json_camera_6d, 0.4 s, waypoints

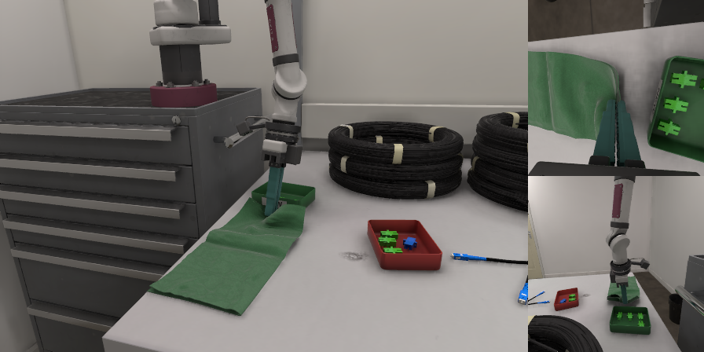R 14 67 744, -13 98 14, 42 -7 90, 2. Camera 1085, -3 -95 -32
{"arm": {"position": [0.014, 0.067, 0.744], "rotation": [-0.895, -0.183, 0.407, 0.425, -0.074, 0.902], "gripper": 0.002}}

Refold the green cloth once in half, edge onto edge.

{"arm": {"position": [0.015, 0.068, 0.745], "rotation": [-0.895, -0.181, 0.407, 0.426, -0.075, 0.902], "gripper": 0.018}}
